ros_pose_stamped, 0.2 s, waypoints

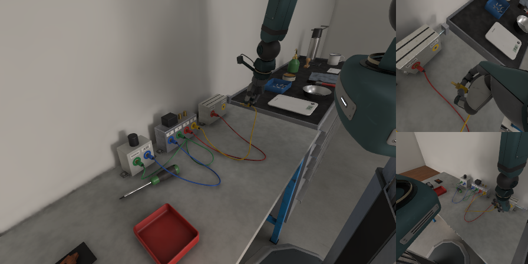R 392 -273 118, 29 47 -83, -17 -83 -53, 1, tips 17 35 105, 19 57 108, 7 45 63. Base. Camera 248 514 504, 35 -76 -54, -91 -41 -2
pose: {position: {x: 0.3921, y: -0.2732, z: 0.1182}, orientation: {x: -0.950, y: 0.121, z: -0.117, w: 0.263}}
gripper: {position: 0.0009}
thumb: {thumb_x: 0.0172, thumb_y: 0.0352, thumb_z: 0.1053}
index: {index_x: 0.0191, index_y: 0.0567, index_z: 0.1078}
middle: {middle_x: 0.0066, middle_y: 0.0454, middle_z: 0.0631}
base: {forward: 0.0000, left: 0.0000, turn_left: 0.000}

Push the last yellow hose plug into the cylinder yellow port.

pose: {position: {x: 0.4021, y: -0.3243, z: 0.0861}, orientation: {x: -0.943, y: 0.162, z: -0.118, w: 0.265}}
gripper: {position: 0.0001}
thumb: {thumb_x: 0.0222, thumb_y: 0.0542, thumb_z: 0.0943}
index: {index_x: 0.0226, index_y: 0.0367, index_z: 0.0938}
middle: {middle_x: 0.0066, middle_y: 0.0452, middle_z: 0.0636}
base: {forward: -0.0001, left: 0.0000, turn_left: 0.000}
